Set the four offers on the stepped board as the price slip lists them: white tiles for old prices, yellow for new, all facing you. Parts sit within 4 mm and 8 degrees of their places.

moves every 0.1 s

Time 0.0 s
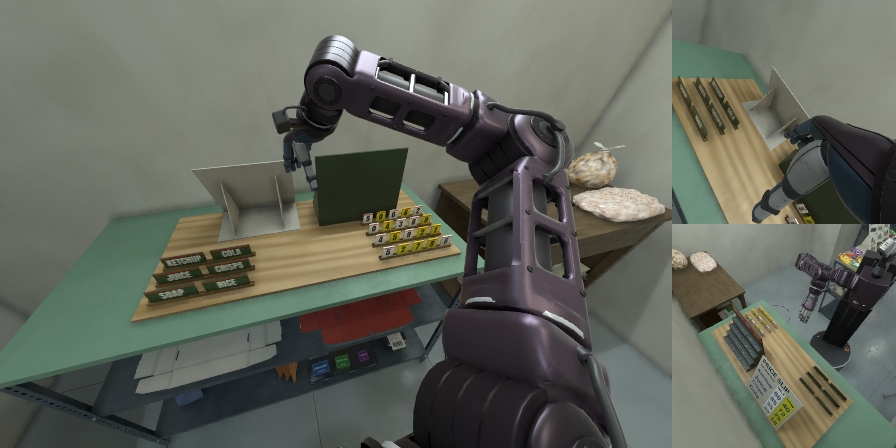C539 R480552351500600500441500581081t513490603i518589604m503590605r489590602l476588586e557529320

R499499499
hold
Ri501500500r500491501l500498501
Rm501500500r500464495l502480506
Ri502500500m502500500r502447472l505455497
Rr502458456l506449473
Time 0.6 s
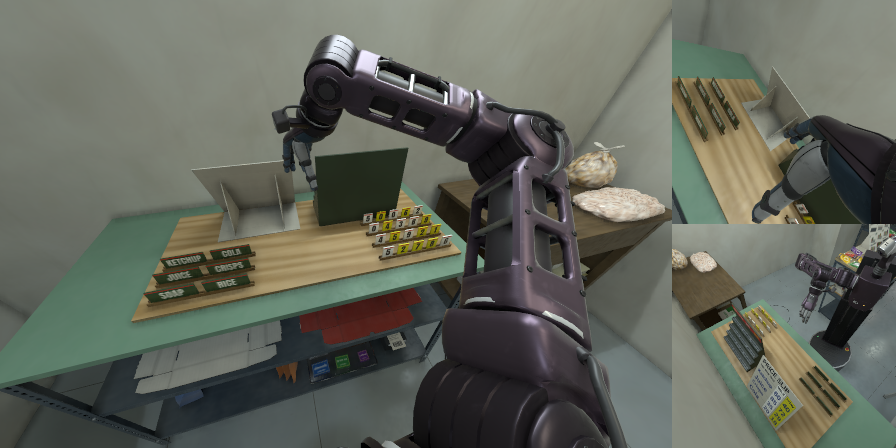C539 R480551351500600500441500581081t513490603i519589604m504590605r490551595l478564591e557529320

Rr502482464l503470461
Rl502491469
Rl500500489
Rr500500496l500500496
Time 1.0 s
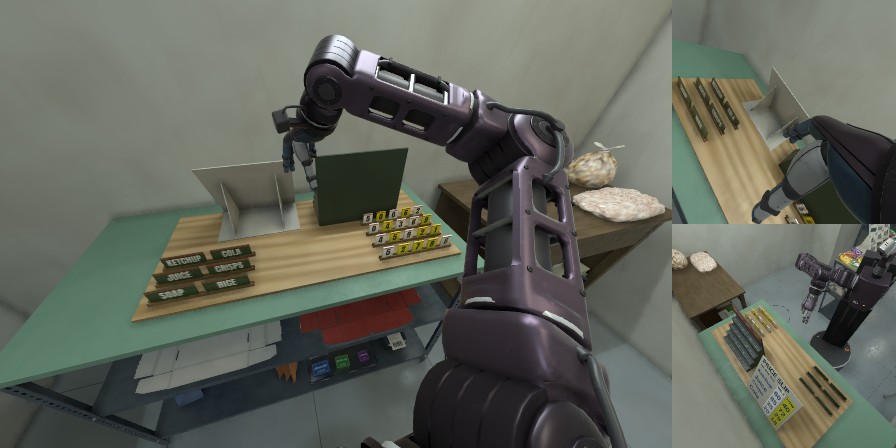C539 R480551351500600500441500581081t513489603i520589604m505590605r491533559l482532552e557529320

R500498498r500500498l500500498
R500492498r500500498e501493500
R500484499e501484500
R499476499e501477500
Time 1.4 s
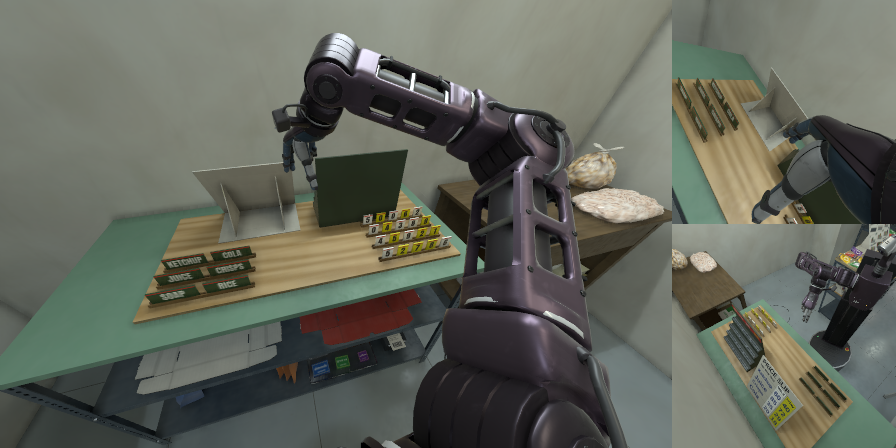C539 R480551351500600500441500581081t513489603i520589604m505590605r492533556l482532550e557528320

R499471499e500474500
R499469498e499474500
R499471499e500475500
R499474499e501476500
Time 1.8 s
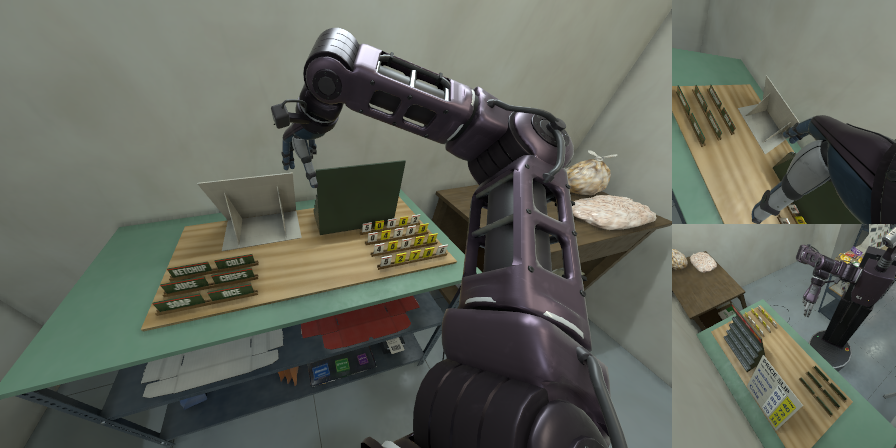C539 R480550351500600500441500581081t513489603i520589604m505590605r492533556l482532550e557529320

R500476499e501476500
R500476498e501476499
R499478499e501478499
R499479499e501480500
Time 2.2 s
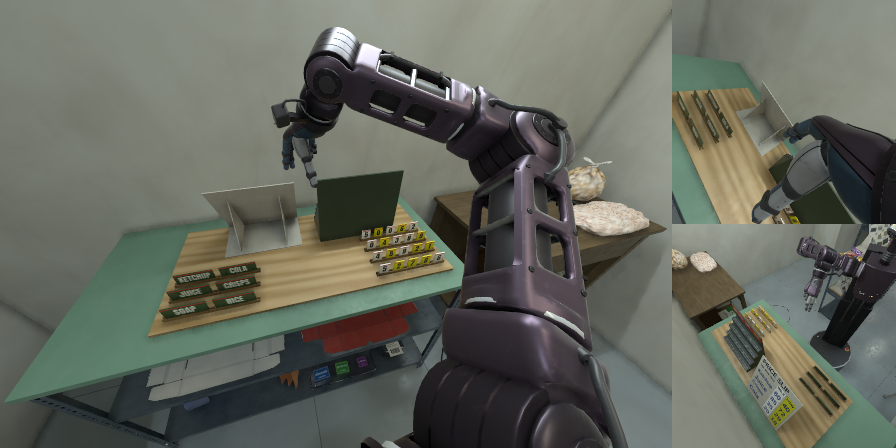C539 R480550351500600500441500581081t513489603i520589604m505590605r492533556l482532550e557528320

R499484499e502482501
Re503488500
hold
hold
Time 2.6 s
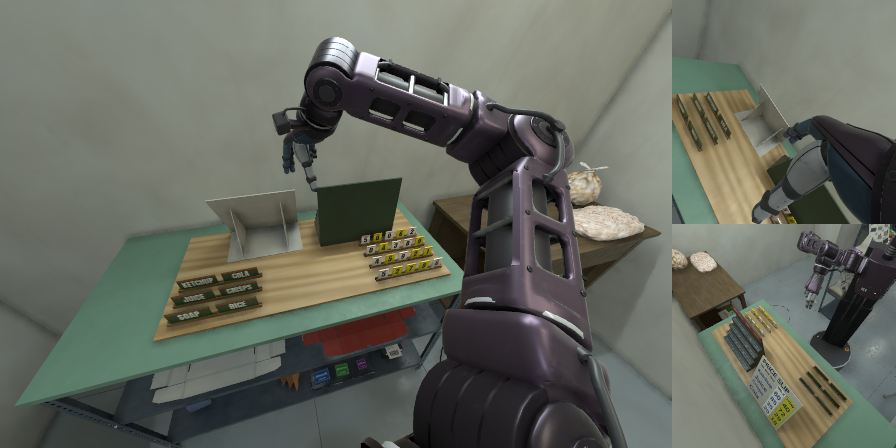C539 R480552351500600500441500581081t513489603i520589604m505590605r492533556l482532550e557529320

hold
hold
hold
B505501504
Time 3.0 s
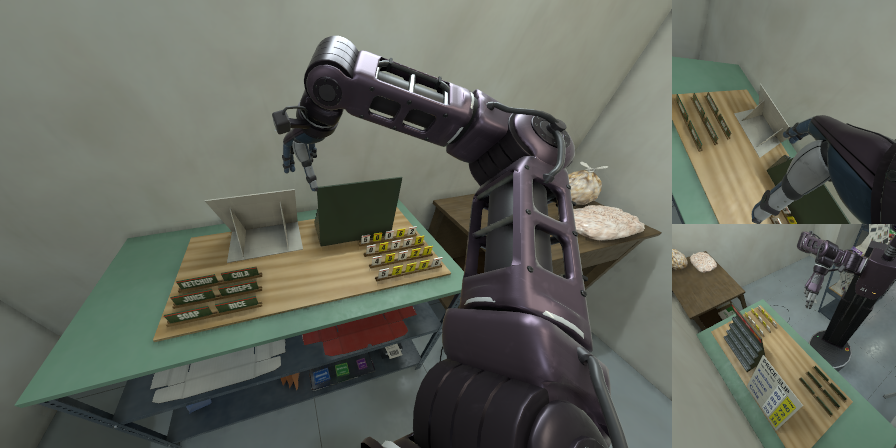C539 R480552351500600500441500581081t513489603i520589604m505590605r492533556l482532550e557529320

B515502513
B527504522
B537506531
R494502504 B546509539
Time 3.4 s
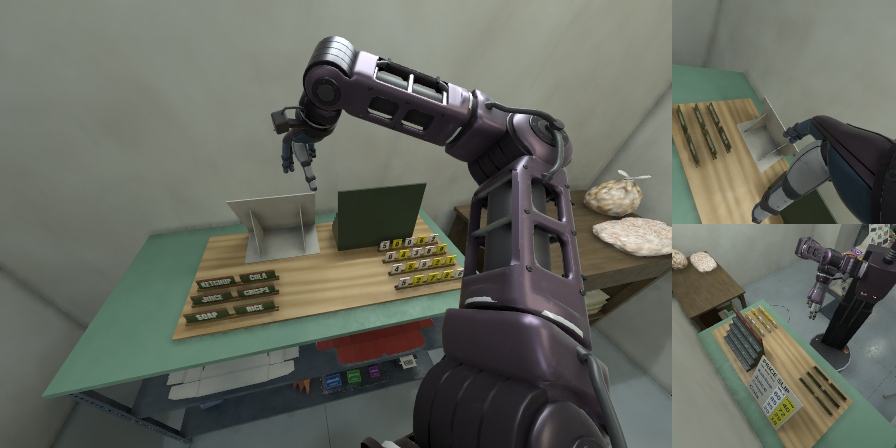C539 R479552351499600500441500581081t513489603i520589604m505590605r492533556l482532550e559529318

B553510545
B558511549
B560512551
B561512552
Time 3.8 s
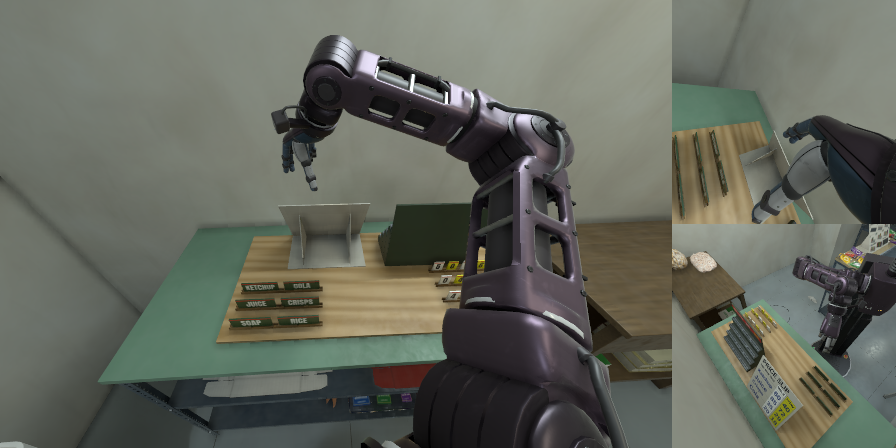C539 R480552351500600500441500581081t513489603i520589604m505590605r492533556l482532550e561529316

B559511549
B555510546
B549509541
B539507534
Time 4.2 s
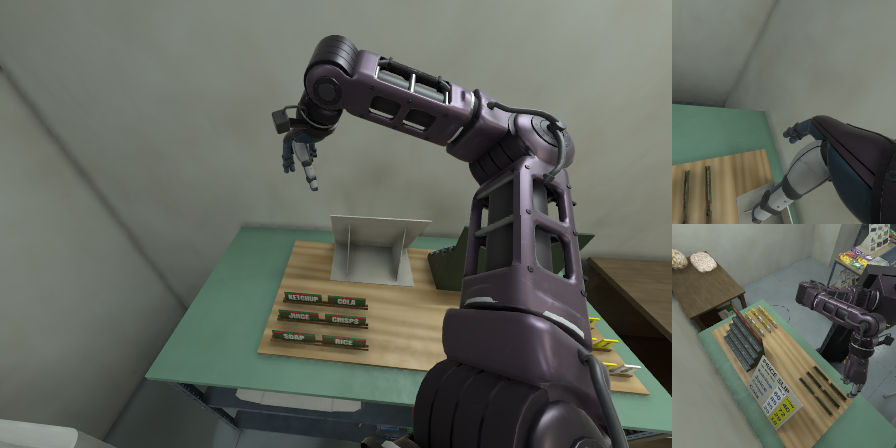C539 R480552350500600499441500581081t513489603i520589604m505590605r492533556l482532550e561529317

B529505525
B519503517
B508502507
hold
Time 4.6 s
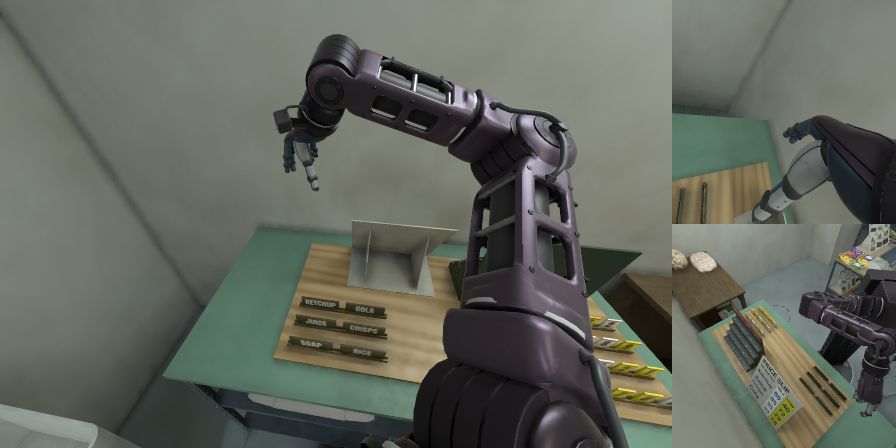C539 R481552350500600500441500581081t513489603i520589604m505590605r492533556l482532550e559529319

hold
hold
hold
hold
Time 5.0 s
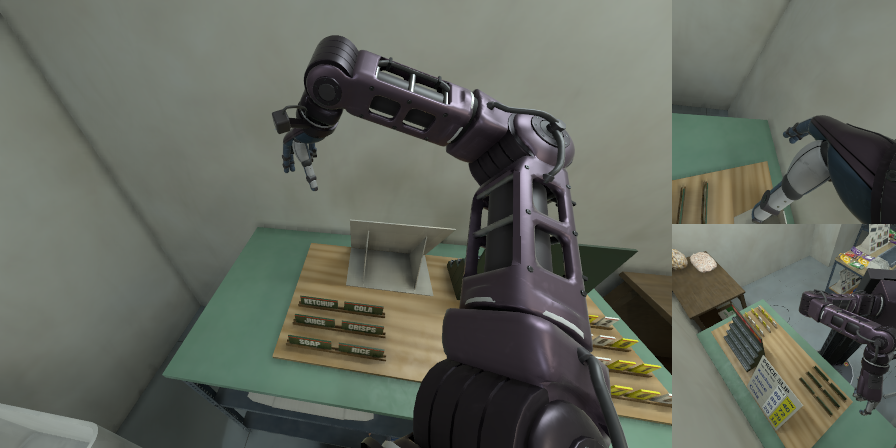C539 R480552351500600500441500581081t513489603i520589604m505590605r492533556l482532550e557529320

hold
hold
hold
R506503505501502502500t500511501i500486501m500488500
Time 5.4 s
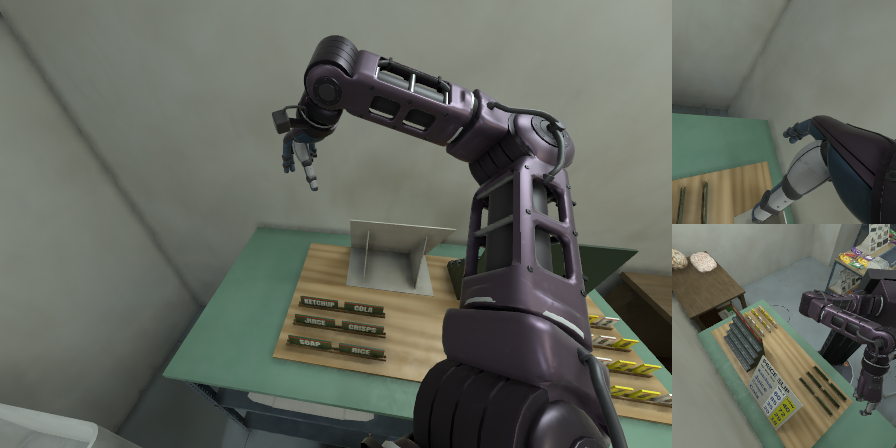C539 R480552351500600500441500581081t513490603i520588605m505589605r492533556l482532550e557529320

R512507514501503504500t500512501e515509496
R520515526503502509500t500514501i500488500m500488500e526521494
R525522536505499515500t500512500i500489500m500488500e534531491
R527531545506494520500t500512500i500488500m500488500
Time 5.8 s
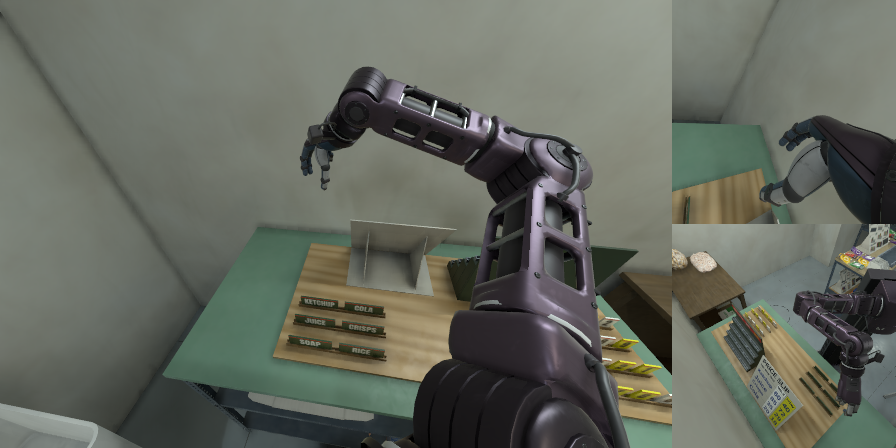C539 R488558363485599504442488581050t513507605i520569606m505571605r492533556l482532550e566536318

R527536550506490523500t500512500i500489500m500488500
R525535555504490521500t500511500i500488500m500488500
R523530560501494517500t500510500i500494500m500489500
R520519564496503506500t500505500i500494500m500494500
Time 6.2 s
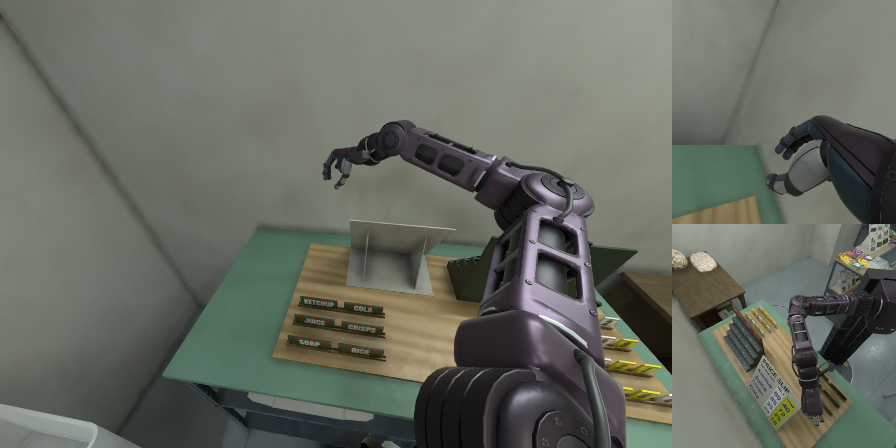C539 R496571385460592503439471574024t513520605i520557606m505557606r492533556l482532550e572548316

R518508565491513496500t500504500m500496500
R516496556488521488500t500502499i500497499m500498499r500501499
R516489545488528484500t501509498i499495499m500495499r500501498l500501499e446471520
R521484533491533483500t500502500i500501500m500499500r500501500l500501500
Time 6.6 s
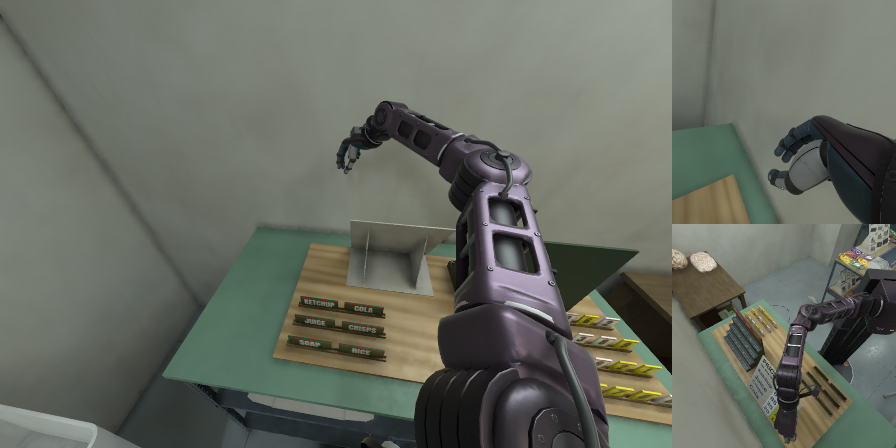C539 R505571406475597498461492592014t513526604i519552605m505553605r492534555l482533550e555542324

R529482523495536485500i500502500m500501500
R542485507500537489500r500500501
R552488494504536492500
R557491485506532496500t500499500
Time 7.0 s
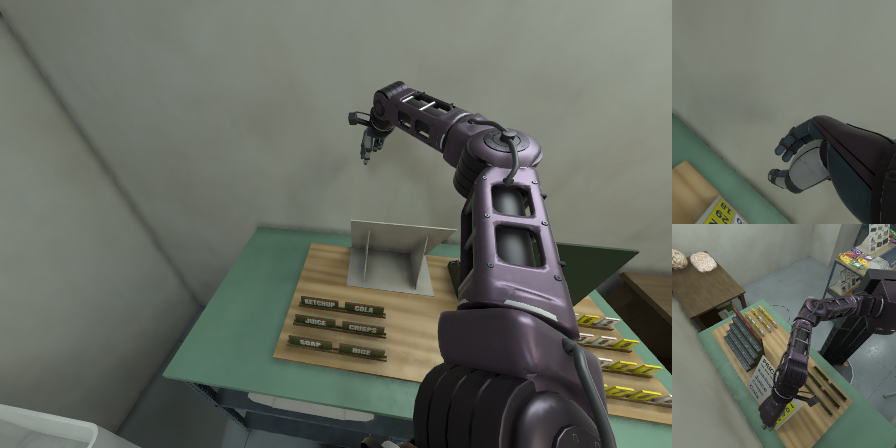C539 R522566409489599506507495600017t513525605i520555605m505554605r492534556l482533550e554535323

R554494485506526500500
R543498493505520501500
R530500502503514501500
R515501505501508500500
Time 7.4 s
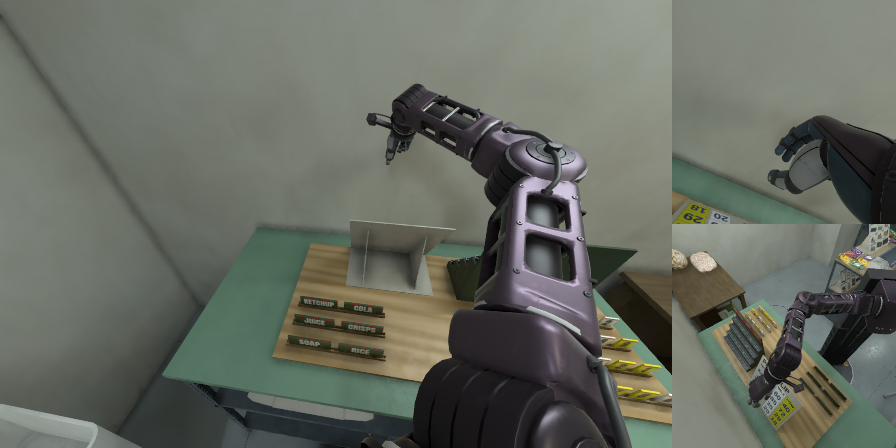C539 R538565408490598514531489594018t513524604i520555605m505555605r492534556l482533550e565537319

hold
hold
hold
hold
R499499498
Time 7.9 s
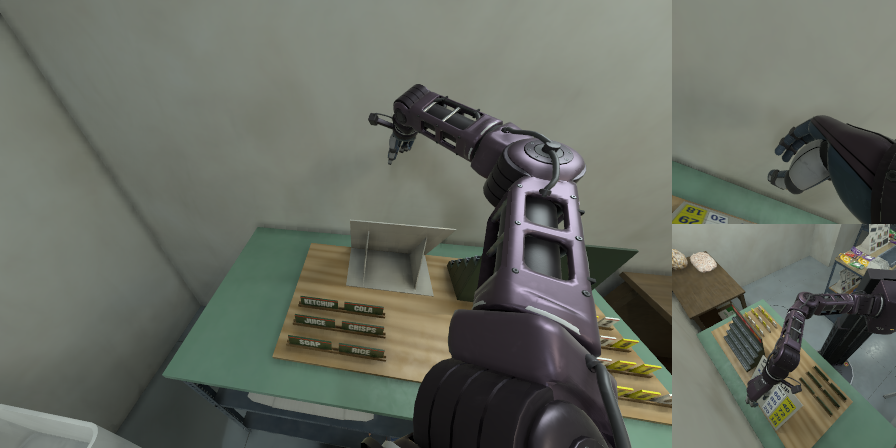C539 R539566408490598514533489594018t513524604i520555605m505555605r492534556l482533550e565537319

R497499496500497500500
R495500493500492500500
R493502488499485499500
R490505481498478498500
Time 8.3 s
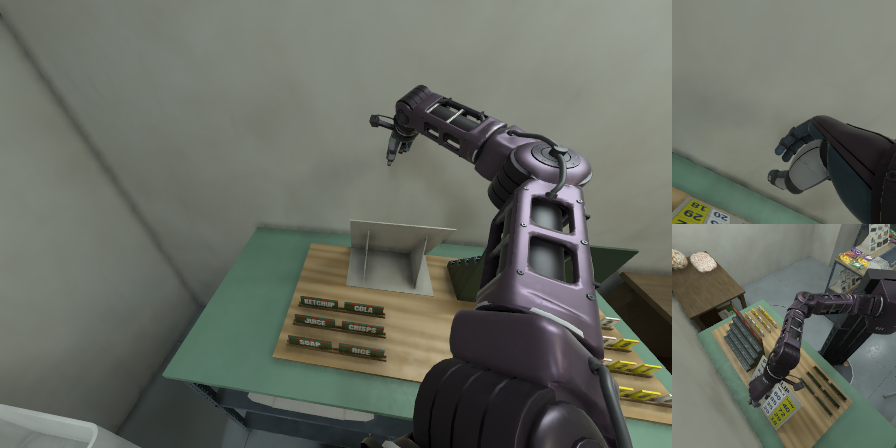C539 R537566406490599513523490597018t513524604i520555605m505555605r492534556l482533550e567538318

R487511475498471498500
R485518469498466497500
R486524464499463496500
R486529462500463496500
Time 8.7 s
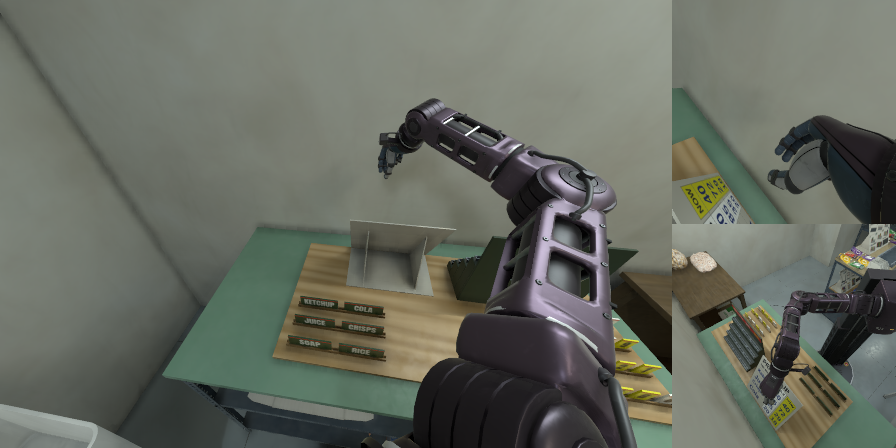C539 R532573395490599506480492598018t513524604i520555605m505555605r492534556l482533550e576545313

R486531462501463496500
R485533462501462496500
R484533463501462497500
R483533464500462497500
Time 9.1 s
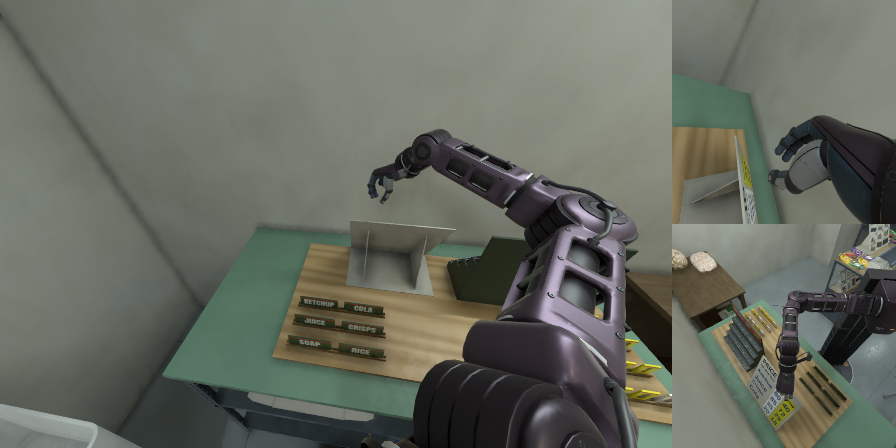C539 R527585381494600504435493576018t513524604i520555605m505555605r492534556l482533550e583553308

R482532466501462497500
R481532468501462497500
R480533470501462497500
R480533472500462497500
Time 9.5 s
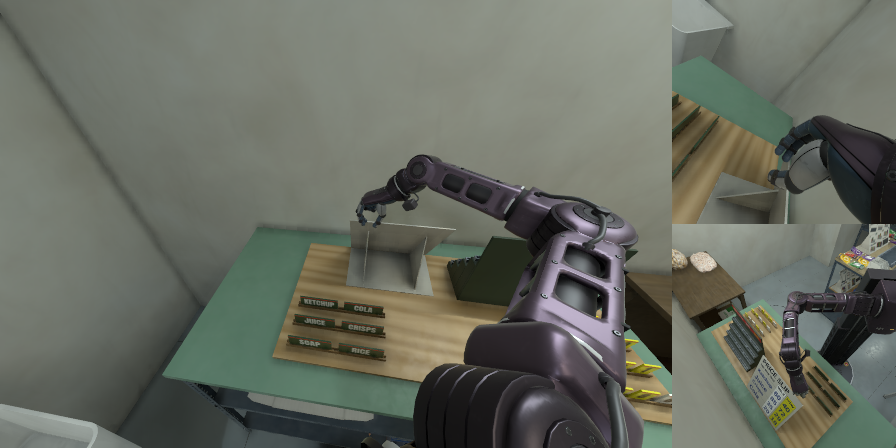C539 R520598368496600503406495535018t513524604i520555605m505555605r492534556l482533550e583555308

R480534474501462497500
R479535476502463497500
R478536478502463496500
R477536480502463496500
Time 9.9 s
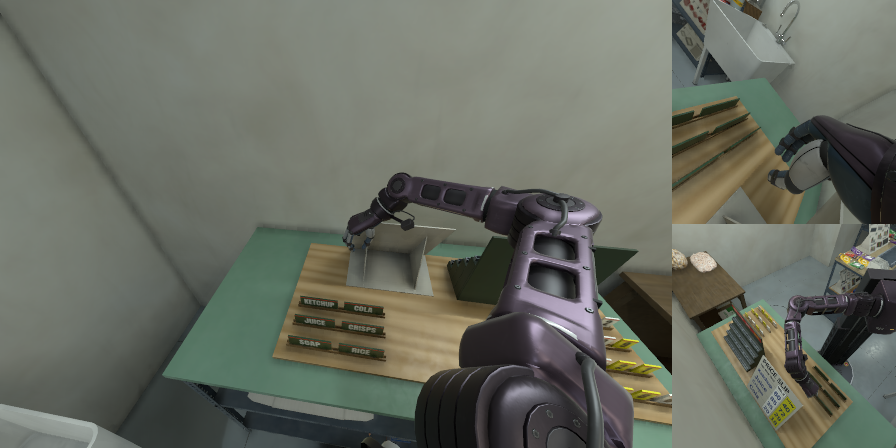C539 R513610360499600504400499491018t513524604i520555605m505555605r492534556l482533550e576554314

R476535482503463496500
R475535484503462496500
R473534485503463495500e457504523
R471534486504463494500e452505524
